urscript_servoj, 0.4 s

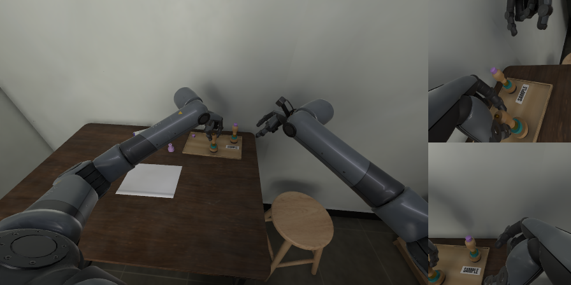R joints 59 31 -49 84 55 -54 69, 698 52 143, -9 62 -78, 100 3 -8, 31, tips 17 13 124, 26 79 125, 6 44 75, -13 40 67. L joints 36 49 -28 98 52 -70 15, 660 232 91, 0 1 -100, -93 37 0, 9, tips 17 -28 123, 25 -63 125, 6 -45 63, -14 -43 56. Torso joints 540. Base. Head 21 41. Camera 127 29 552, 70 26 -66, 35 -94 0
servoj([1.0269, 0.5368, -0.8480, 1.4652, 0.9557, -0.9501, 1.2005]) # right
rq_move(171) # right
set_thumb([0.017, 0.013, 0.124]) # right
set_index([0.026, 0.079, 0.125]) # right
set_middle([0.006, 0.044, 0.075]) # right
set_ring([-0.013, 0.040, 0.067]) # right
servoj([0.6357, 0.8562, -0.4872, 1.7153, 0.9042, -1.2169, 0.2614]) # left
rq_move(231) # left
set_thumb([0.017, -0.028, 0.123]) # left
set_index([0.025, -0.063, 0.125]) # left
set_middle([0.006, -0.045, 0.063]) # left
set_ring([-0.014, -0.043, 0.056]) # left
set_torso([0.540])
set_base([0.000, 0.000, 0.0000])
set_head([0.3597, 0.7216])

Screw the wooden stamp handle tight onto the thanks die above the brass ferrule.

servoj([1.0302, 0.5329, -0.8492, 1.4558, 0.9589, -0.9489, 1.1963]) # right
rq_move(170) # right
set_middle([0.006, 0.043, 0.075]) # right
set_ring([-0.013, 0.040, 0.066]) # right
servoj([0.8789, 0.7913, -0.4832, 1.2555, 1.5381, -1.4336, -0.8982]) # left
rq_move(255) # left
set_thumb([0.024, -0.059, 0.111]) # left
set_index([0.022, -0.033, 0.110]) # left
set_middle([0.006, -0.044, 0.064]) # left
set_ring([-0.013, -0.043, 0.056]) # left
set_base([0.000, 0.000, -0.0001])
set_head([0.3622, 0.7201])
